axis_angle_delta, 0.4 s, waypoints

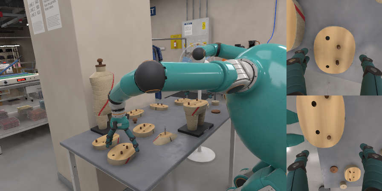R 363 -60 904, 1 1 -100, 100 2 1, 126, tips 0 -75 146, 12 74 147, -12 74 147. L 464 461 769, 0 0 -100, -95 -31 0, 126, tips 0 75 145, 12 -74 146, -12 -74 147. Base. Camera -167 950 1195, 68 -70 -24, -73 -68 -7

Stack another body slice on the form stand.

right position: 5.8 -12.7 -4.4; rotation: -0.38 0.39 0.84 1.4; thumb: 0.0 0.0 0.0; index: 0.0 0.0 0.0; middle: 0.0 0.0 0.0
left position: 0.0 0.0 0.0; thumb: 0.0 0.0 0.0; index: 0.0 0.0 0.0; middle: 0.0 0.0 0.0
base: 0.0 0.0 0.0
